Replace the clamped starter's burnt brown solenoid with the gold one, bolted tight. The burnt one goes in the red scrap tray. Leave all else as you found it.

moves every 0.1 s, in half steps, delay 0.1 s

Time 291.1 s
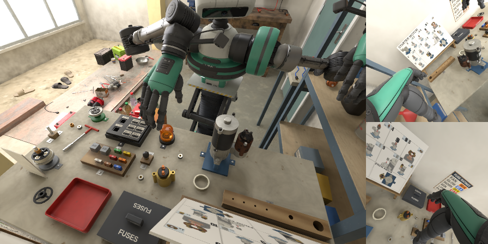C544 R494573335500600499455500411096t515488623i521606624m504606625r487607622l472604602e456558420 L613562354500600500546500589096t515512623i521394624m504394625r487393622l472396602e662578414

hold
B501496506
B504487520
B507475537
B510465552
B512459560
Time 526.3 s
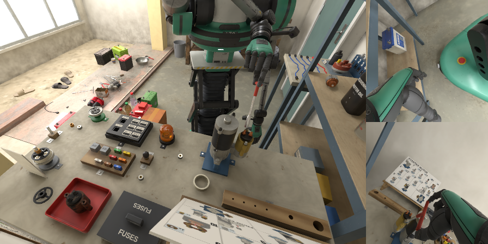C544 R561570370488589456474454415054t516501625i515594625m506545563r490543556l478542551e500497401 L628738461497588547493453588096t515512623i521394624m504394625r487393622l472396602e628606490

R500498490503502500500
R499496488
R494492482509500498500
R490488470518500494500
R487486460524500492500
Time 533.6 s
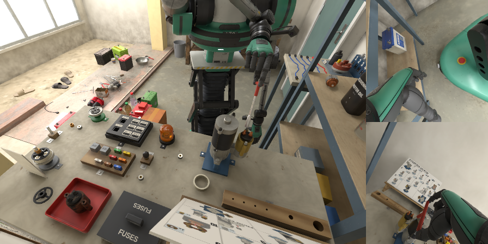C544 R562570371491589455475454415054t513501625i515594625m506545563r490543556l478542551e500498400 L628738461497588547493453588096t515512623i521394624m504394625r487393622l472396602e628606489

hold
hold
R500500500
hold
R499500498
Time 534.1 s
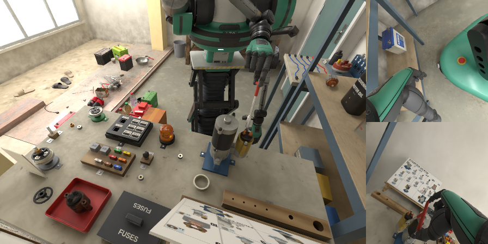C544 R562570370491589455475454415054t514500625i515594625m506545563r490543556l478542551e500499400 L628738461497588547493453588096t515512623i521394624m504394625r487393622l472396602e628606489

R499500498
hold
R500502500
hold
Rt503532498
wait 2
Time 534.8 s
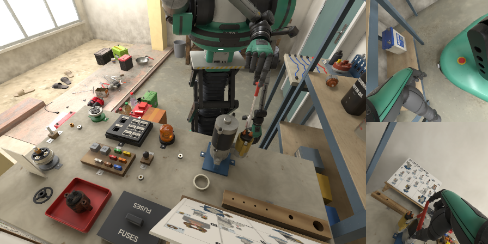C544 R562571370491589455475454415054t515501625i515594625m506545563r490543556l478542551e500499400 L628738461497588547493453588096t515512623i521394624m504394625r487393622l472396602e628606489

hold
R499500498
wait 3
R500500500
hold
hold
R499500498
R499500496
R497498492
R496496488502500499500
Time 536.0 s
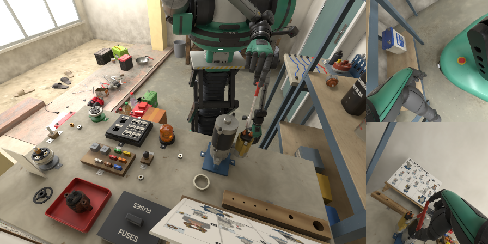C544 R562570370491589455475454415054t515500625i515594625m506545563r490543556l478542551e499499400 L628738461497588547493453588096t515512623i521394624m504394625r487393622l472396602e628606489

R493492480509500496500
R491486472518500494500
R488484464524500492500
R487486460527500492500
R488490461524500492500
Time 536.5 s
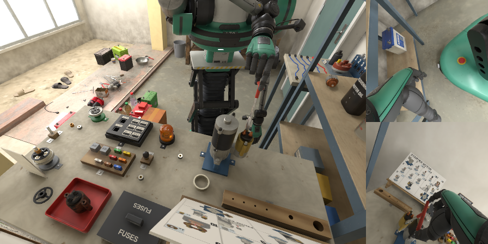C544 R559568363496596471472471408054t515500625i515594625m506545563r490543556l478542551e488500399 L628738461497588547493453588096t515512623i521394624m504394625r487393622l472396602e628606489

R490494467520500493500
R493496478512500496500
hold
R500502497500500500500
hold
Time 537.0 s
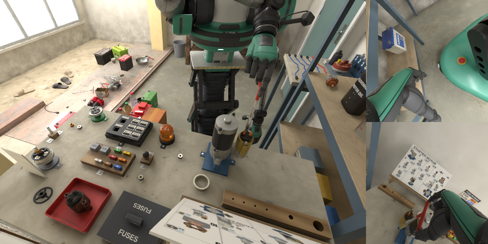C544 R558567359499598482472482406054t515500625i515594625m506545563r490543556l478542551e483502398 L628738461497588547493453588096t515512623i521394624m504394625r487393622l472396602e628606489

hold
hold
R502500499500512500500
R506500498500526500500
R509502496498534501500
R509500496498534501500
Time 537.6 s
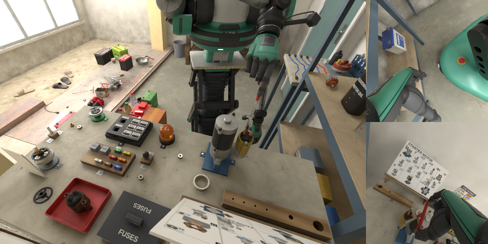C544 R559567358496598482457482411054t515500625i515594625m506545563r490543556l478542551e489503397 L628738461497588547493453588096t515512623i521394624m504394625r487393622l472396602e628606489

R508500497500532500500
R505500496500530500500
R503500498498520501500
hold
hold
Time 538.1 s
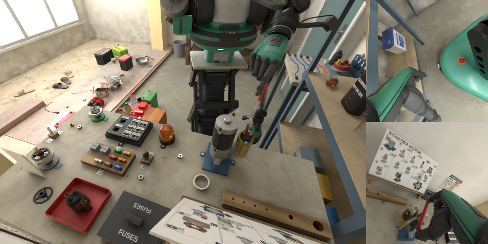C544 R561567358492598483440482422054t515500625i515594625m506545563r490543556l478542551e497504396 L628738461497588547493453588096t515512623i521394624m504394625r487393622l472396602e628606489

hold
R500500497500506500500
R502500496500520500500
R505500494500530500500
R507500492500532500500
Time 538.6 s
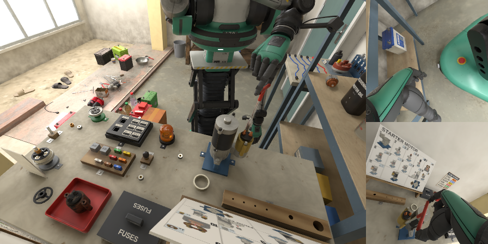C544 R561567357491598485430483430054t515500625i515594625m506545563r490543556l478542551e501506396 L628738461497588547493453588096t515512623i521394624m504394625r487393622l472396602e628606490

R505500494498532501500
R505500494498534501500
R504500495500526500500
hold
hold
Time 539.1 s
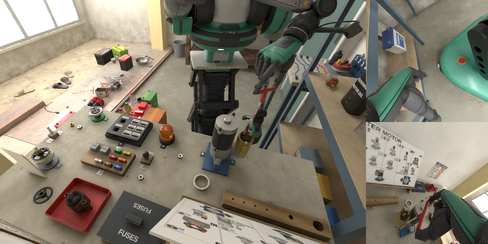C544 R562566356488598487416483449054t515500625i515594625m506545563r490543556l478542551e509509396 L628738461497588547493453588096t515512623i521394624m504394625r487393622l472396602e628606489

R498500501498500501500
hold
hold
hold
R500500497500508500500
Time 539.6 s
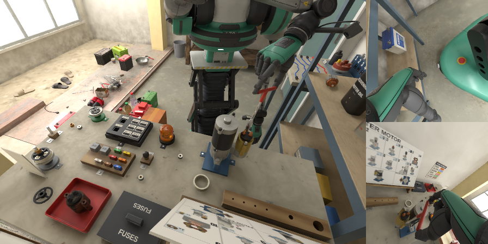C544 R562566356487598487416482449054t515500625i515594625m506545563r490543556l478542551e509509396 L628738461497588547493453588096t515512623i521394624m504394625r487393622l472396602e628606489

R501500494500520500500
R502500493501530502500
R504500492501532502500
R504500492498532501500
R502498493498532501500
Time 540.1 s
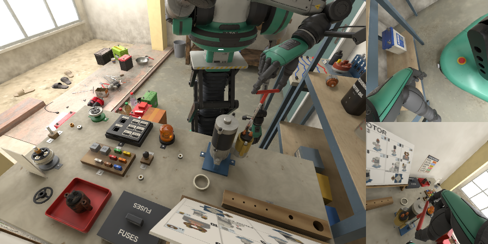C544 R563567355485598491406482471054t515500625i515594625m506545563r490543556l478542551e517510397 L628738461497588547493453588096t515512623i521394624m504394625r487393622l472396602e628606490

R502498496498526501500
hold
R499500498
R497500500500500500500
hold
